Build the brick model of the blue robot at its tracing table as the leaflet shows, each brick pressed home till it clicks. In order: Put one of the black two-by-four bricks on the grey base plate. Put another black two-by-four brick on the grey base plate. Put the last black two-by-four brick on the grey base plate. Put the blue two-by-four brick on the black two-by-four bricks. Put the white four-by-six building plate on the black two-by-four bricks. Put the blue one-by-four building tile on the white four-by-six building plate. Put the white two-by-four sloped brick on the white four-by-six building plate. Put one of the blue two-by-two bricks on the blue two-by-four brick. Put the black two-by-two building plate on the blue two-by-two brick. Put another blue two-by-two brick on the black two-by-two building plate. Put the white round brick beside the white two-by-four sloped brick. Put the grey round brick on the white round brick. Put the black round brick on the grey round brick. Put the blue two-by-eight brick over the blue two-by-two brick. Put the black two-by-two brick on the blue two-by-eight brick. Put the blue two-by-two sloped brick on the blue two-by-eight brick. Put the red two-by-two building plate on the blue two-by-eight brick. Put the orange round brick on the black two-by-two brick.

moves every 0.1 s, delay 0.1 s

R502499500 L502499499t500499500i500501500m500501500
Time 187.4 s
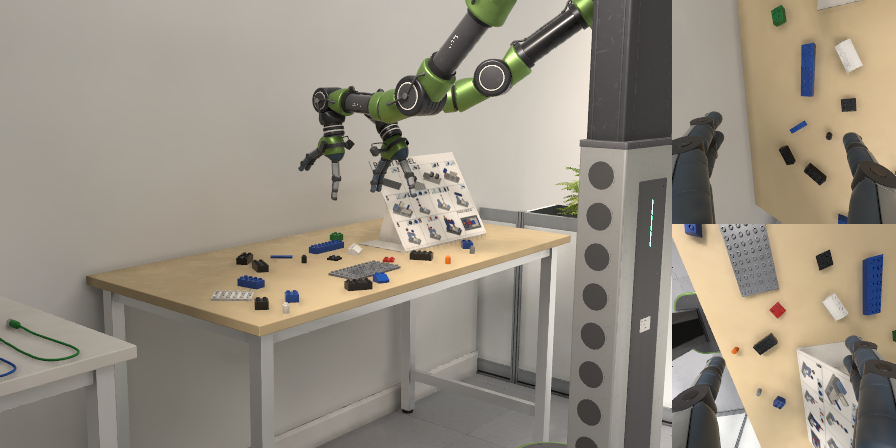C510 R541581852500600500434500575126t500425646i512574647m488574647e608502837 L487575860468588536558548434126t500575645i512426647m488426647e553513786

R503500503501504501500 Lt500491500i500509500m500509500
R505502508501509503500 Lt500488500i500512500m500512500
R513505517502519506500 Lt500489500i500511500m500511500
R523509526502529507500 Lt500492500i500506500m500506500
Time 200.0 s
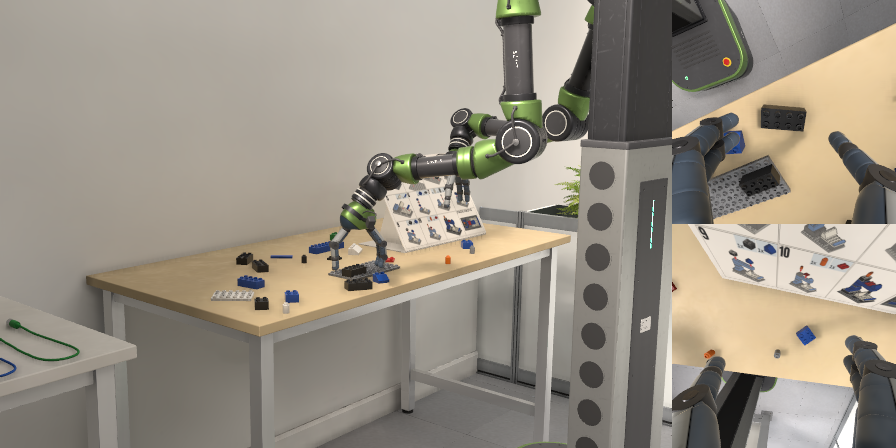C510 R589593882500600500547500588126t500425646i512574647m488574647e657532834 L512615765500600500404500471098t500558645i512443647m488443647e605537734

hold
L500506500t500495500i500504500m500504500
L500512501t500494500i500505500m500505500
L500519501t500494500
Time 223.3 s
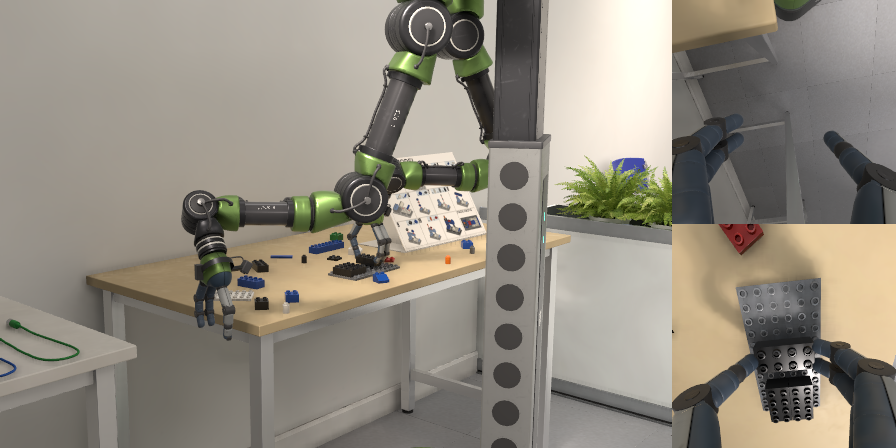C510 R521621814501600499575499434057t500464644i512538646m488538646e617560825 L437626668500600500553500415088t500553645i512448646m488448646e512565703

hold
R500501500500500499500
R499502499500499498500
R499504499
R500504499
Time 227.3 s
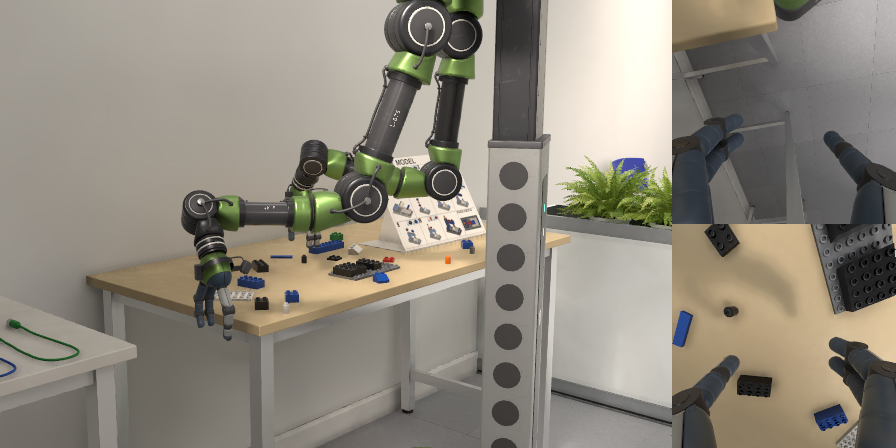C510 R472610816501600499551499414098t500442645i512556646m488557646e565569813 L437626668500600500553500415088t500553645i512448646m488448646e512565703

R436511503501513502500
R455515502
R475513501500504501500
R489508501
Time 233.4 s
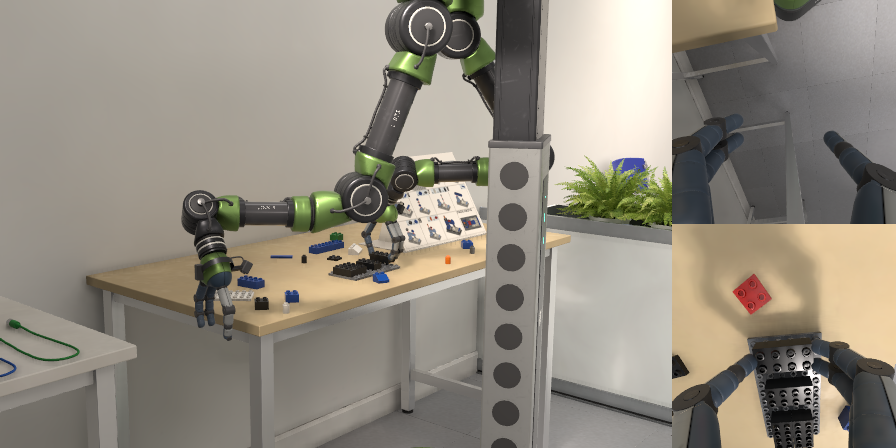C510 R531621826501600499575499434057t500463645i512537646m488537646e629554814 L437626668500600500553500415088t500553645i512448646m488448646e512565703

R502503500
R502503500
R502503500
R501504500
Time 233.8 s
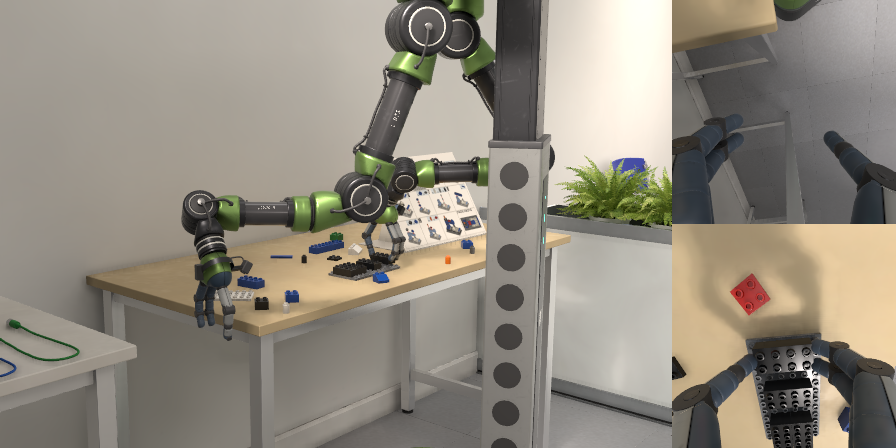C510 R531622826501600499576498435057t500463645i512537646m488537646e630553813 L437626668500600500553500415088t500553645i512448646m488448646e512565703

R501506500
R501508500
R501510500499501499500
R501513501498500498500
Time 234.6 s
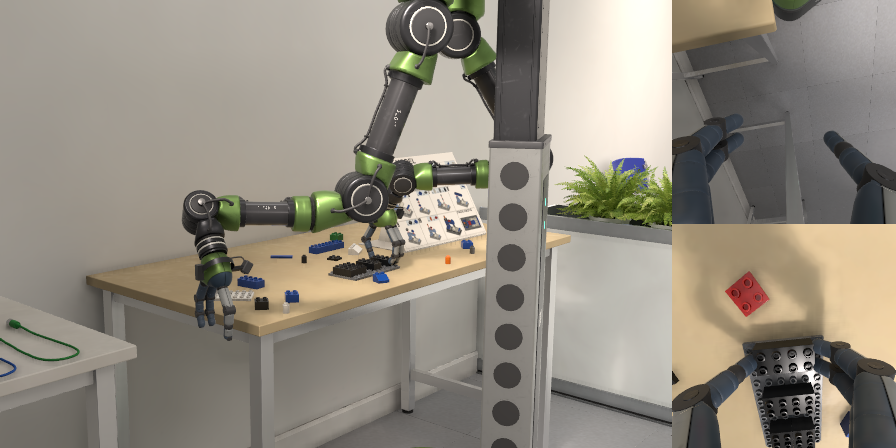C510 R531625826503600497575496434057t500464644i512538646m488538646e628554812 L437626668500600500553500415088t500553645i512448646m488448646e512564703

R502508500500500500500
R502503500501500502500
R502502500502500502500
R502502500
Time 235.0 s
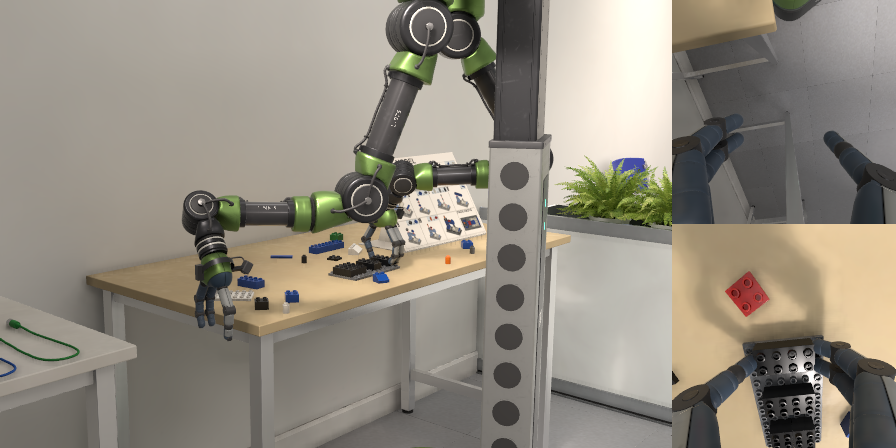C510 R531625826502600498575497434057t500463644i512538646m488538646e629554812 L437626668500600500553500415088t500553645i512448646m488448646e512565703

hold
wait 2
R501501500t500523495i500480497m500480497
R502499500t500508499i500493500m500493500
Rt500499500i500501500m500501500
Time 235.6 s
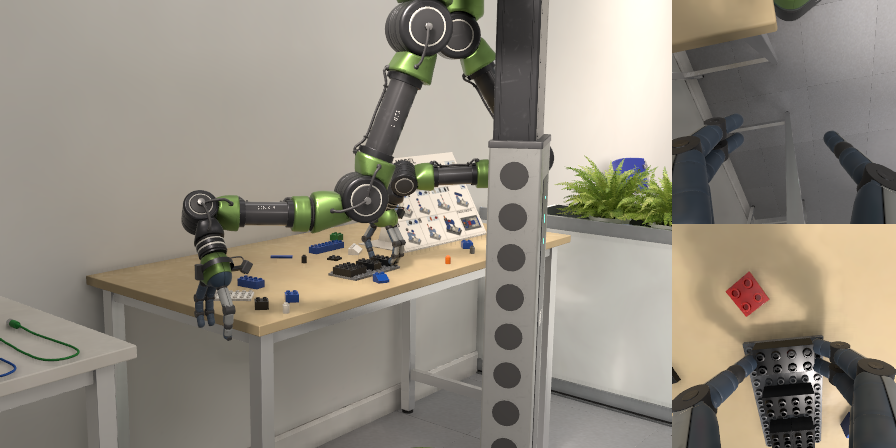C510 R531624826501600498575498434057t500463644i512537646m488537646e629554813 L437626668500600500553500415088t500553645i512448646m488448646e512565703

R501498500t500498500i500502500m500502500
R501494500t500498500i500503500m500503500
R500487500t500497500i500504500m500504500
R495477496500498500500t500487500i500512500m500512500
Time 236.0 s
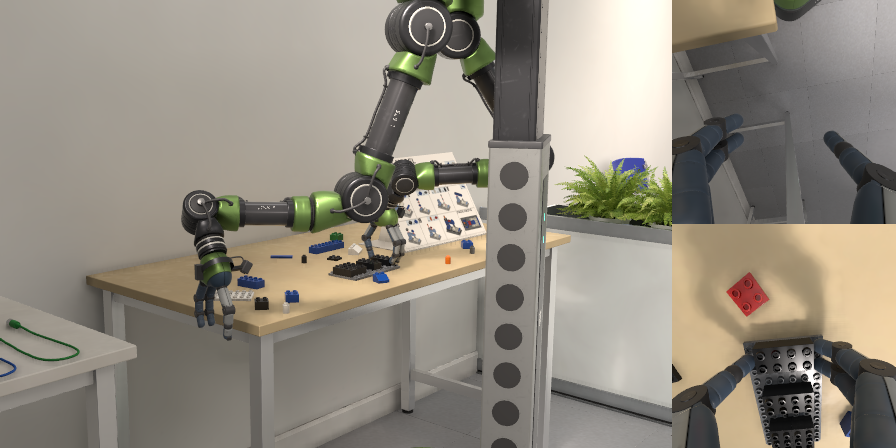C510 R531624826501600499575498434063t500460644i512540646m488540646e629554814 L437626668500600500553500415088t500553645i512448646m488448646e512565703

R486470490500495500500t500482501i500517500m500517500
R467468479500490500500t500485501i500514500m500514500
R450471468500487500500
R436478458500488500500
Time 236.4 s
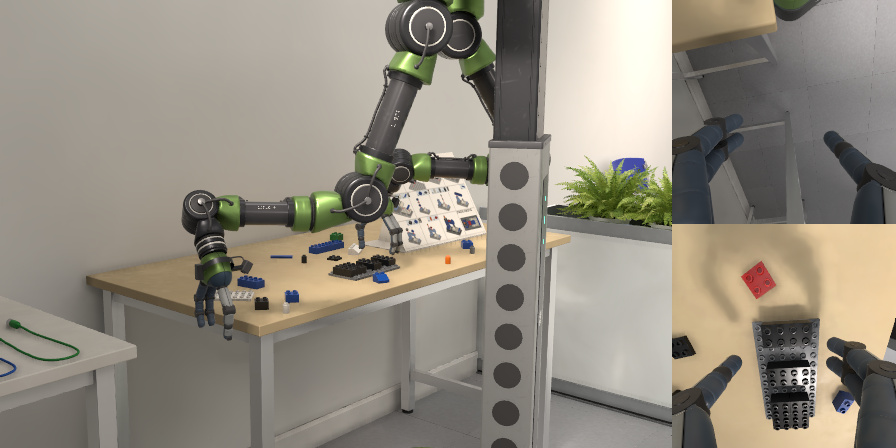C510 R524614821501600499580499440096t500443645i512556647m488556647e623557818 L437626668500600500553500415088t500553645i512448646m488448646e512565703

R429484453500490501500
R426489450500493501500
R426492449500495501500
R426494449
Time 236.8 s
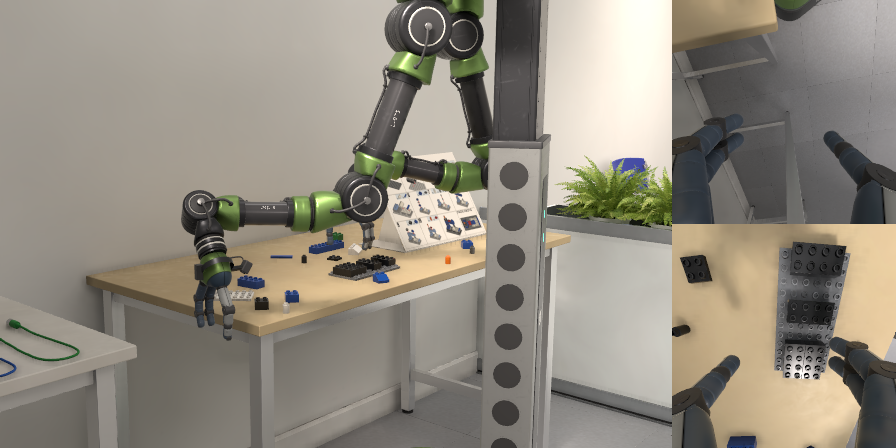C510 R504610809501600500585499447098t500442645i512557647m488557647e605565821 L437626669500600500553500415088t500553645i512448646m488448646e512565703

R426496449
R425498450
R425499451499502501500
R425500451499504501500
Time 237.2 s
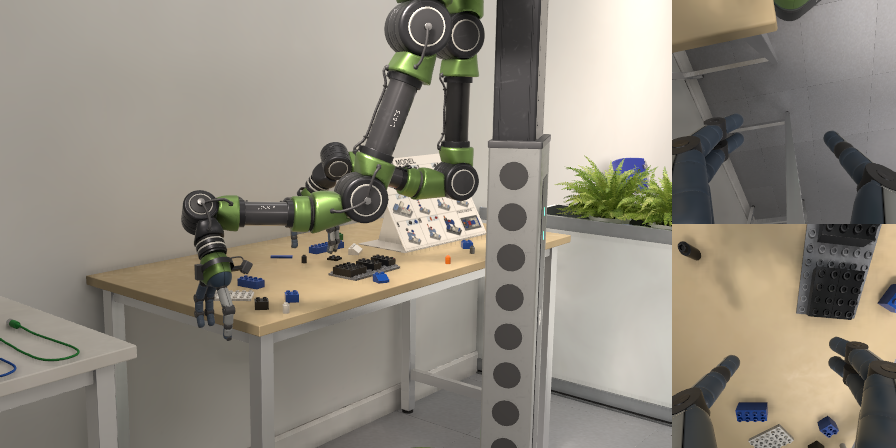C510 R478610792501600500586499449098t500442645i512557647m488557647e572570813 L437626668500600500553500415088t500553645i512448646m488448646e512565703

R426501451500506501500
R428503452500507501500
R433506455500507501500
R446510464
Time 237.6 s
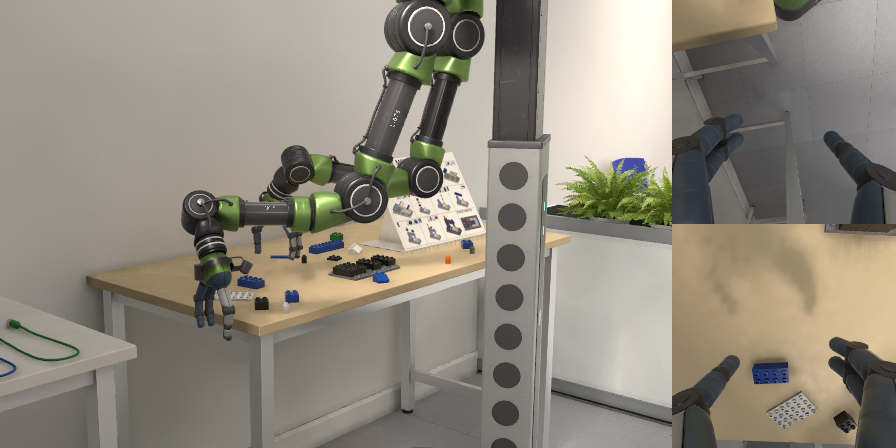C510 R455611777501600500582499443098t500442645i512557647m488557647e548564802 L437626668500600500553500415088t500553645i512448646m488448646e512565703

R461513475
R478512486
hold
hold
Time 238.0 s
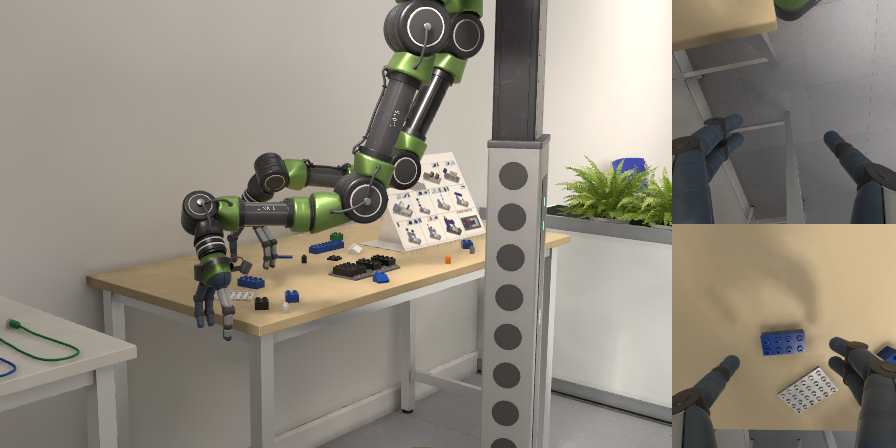C510 R445615771501600500581500441098t500442645i512557647m488557647e538560797 L437626668500600500553500415088t500553645i512448646m488448646e512565703

hold
hold
hold
R502506501t500505500i500495500m500495500
R502512501
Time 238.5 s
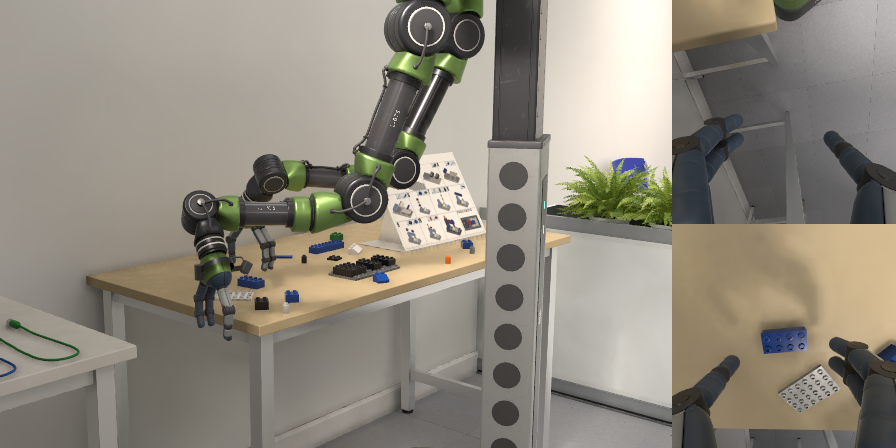C510 R444615771500600500581500441098t500442645i512557647m488557647e538559796 L437626668500600500553500415088t500553645i512448646m488448646e512565703

R503518502t500505500i500495500m500495500
R502521502t500505500i500495500m500495500
R502521501t500505500i500495500m500495500
R502519501t500505500i500495500m500495500
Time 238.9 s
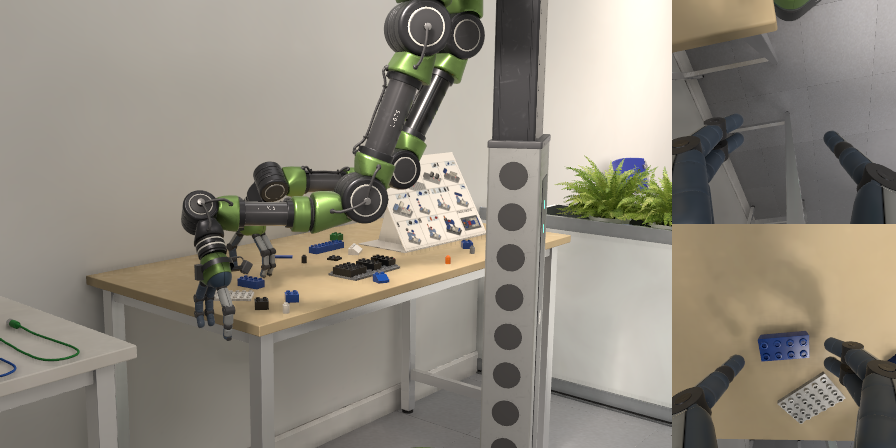C510 R445620771500600500581500441085t500448645i512551646m488551646e538560797 L437626668500600500553500415088t500553645i512448646m488448646e512565703

R501514500t500505500i500495500m500495500
R501509500t500505500i500495500m500495500
R501505500t500505500i500495500m500495500
Rt500505500i500495500m500495500
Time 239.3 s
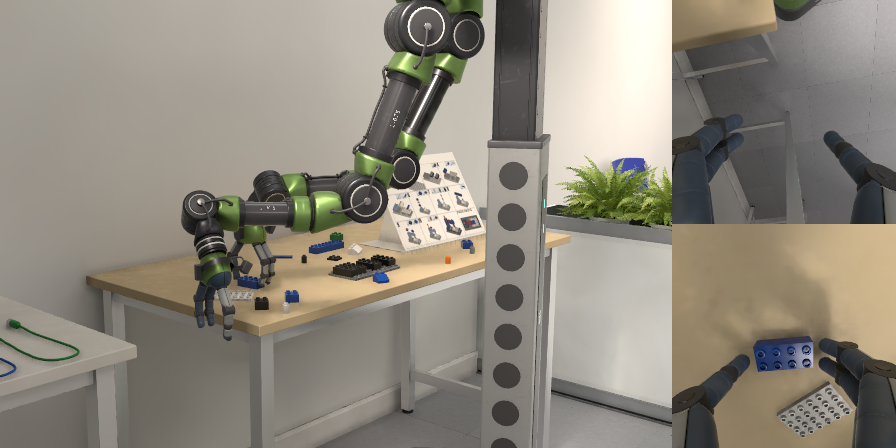C510 R445625771500600500581500441074t500454645i512545646m488545646e538559796 L437626668500600500553500415088t500553645i512448646m488448646e512565703

Rt500505500i500495500m500495500
Rt500505500i500495500m500495500
Rt500505500i500495500m500495500
Rt500505500i500495500m500495500
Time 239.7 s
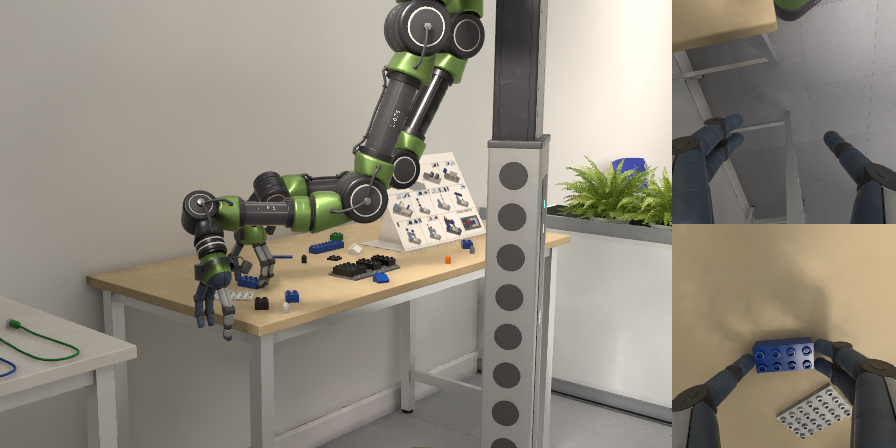C510 R445626771500600500581500441063t500460645i512540646m488540646e538559796 L437626668500600500553500415088t500553645i512448646m488448646e512565703

Rt500501500i500499500m500499500
Rt500511498i500492499m500492499
Rt500523494i500483497m500483497
Rt500532490i500475495m500475495
Rt500530491
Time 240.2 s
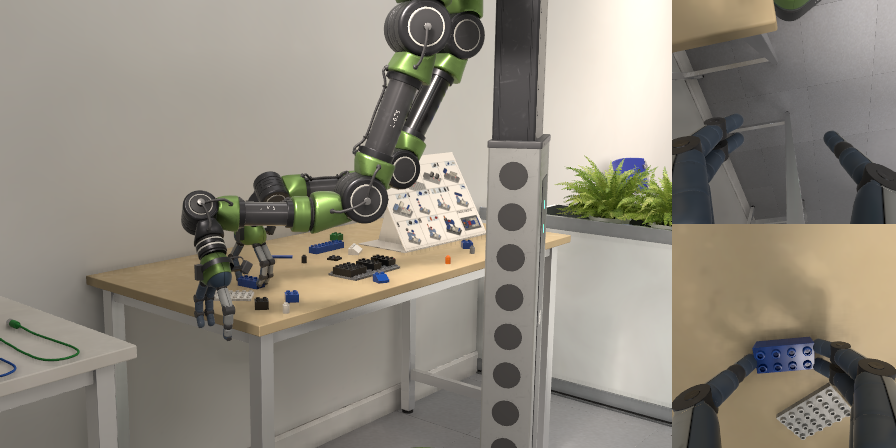C510 R445626771500600500581500441058t500463645i512538646m488538646e538559796 L437626668500600500553500415088t500553645i512448646m488448646e512565703

Rt500530491i500473494m500473494
hold
hold
R501499501
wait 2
R506486503
R514474506500501500500
R531464514
